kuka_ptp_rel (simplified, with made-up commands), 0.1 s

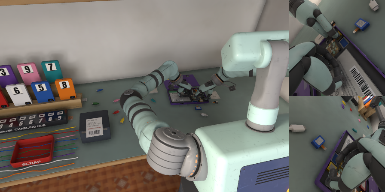R joints 97 67 -87 104 129 -45 -28, 525 -101 14, 1 7 -100, 14 99 7, 8, tips 14 25 91, 15 54 91, 5 36 62. L joints 89 32 -61 71 124 -77 -26, 575 -29 1, 0 -1 -100, 13 99 -1, 0, tips 15 -34 86, 17 -46 87, 5 -37 61. Torso joints 126. Base. Camera -176 375 683, 75 -18 -63, -23 -97 1

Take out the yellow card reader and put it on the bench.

R: PTP_REL {A1 -0.36, A2 -0.29, A3 0.13, A4 -0.24, A5 -0.31, A6 0.11, A7 -0.04}
R: GRIP(8.7)
L: GRIP(1.9)
